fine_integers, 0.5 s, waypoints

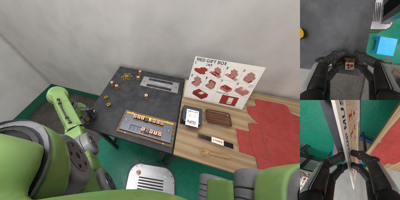R -18 -672 1117, -10 -36 -93, 98 14 -16, 0, tips 18 -7 146, 18 7 146, -18 7 146, -18 -6 146. L 368 446 857, 0 -21 -98, -100 2 0, 18, tips 18 17 147, 18 -17 146, -18 -19 147, -18 18 147. Base. Head 8 55. Camera 102 8 1540, 57 8 -82, 14 -99 0
-1768,-67204,111717,18981,22416,-5159,0,1818,-662,14555,1842,723,14593,-1842,728,14601,-1842,-639,14585,36795,44639,85668,20905,-21290,2187,1765,1823,1681,14666,1842,-1684,14646,-1842,-1929,14661,-1842,1847,14683,0,0,0,1403,9587

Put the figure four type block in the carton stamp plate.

-1749,-67179,111880,18963,22455,-5297,54,1794,1841,12954,1942,-2774,12294,-1942,-2770,12397,-1942,3064,11784,36783,44566,87085,21025,-21207,2201,19,1825,1141,14451,1842,-920,14351,-1842,-920,14345,-1842,883,14318,-1,0,1,1403,9556
